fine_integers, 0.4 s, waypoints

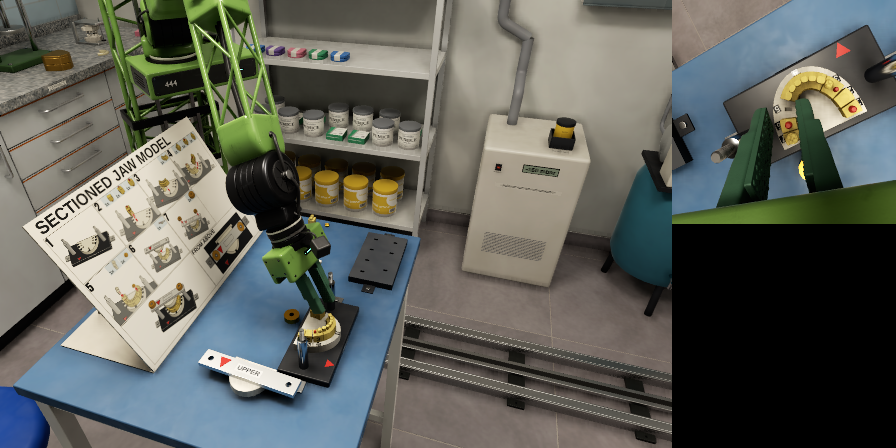R 1092 -154 918, 44 17 -88, 37 -93 1, 22. Base. Camera 1589 -490 1513, -67 48 -57, 59 81 -1
109219,-15376,91846,-29104,-5662,-7392,2203,0,0,0

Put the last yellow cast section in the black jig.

111652,-12803,98489,-27468,-2757,-9461,2203,-6,-1,0
